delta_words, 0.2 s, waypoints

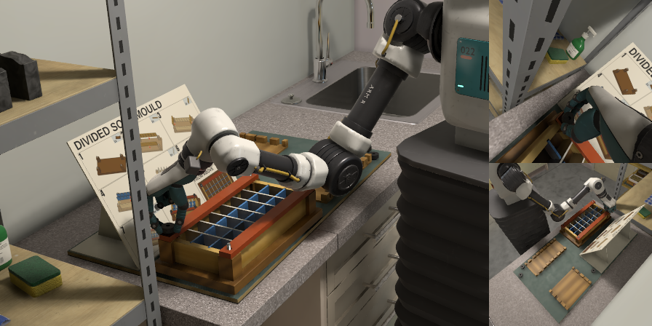R -192 706 1367, -1 100 -1, -98 -1 19, 18, tips 16 29 124, 24 61 125, 6 62 125, -10 42 56, -22 42 51. Base. Camera 815, -2 39 92, 100 6 0

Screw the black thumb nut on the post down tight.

R down 3 away 1 tipaway 1 cw 1 tipright 1 close 15t502523492i498490497m499488495r500500500l501500500 B500500500
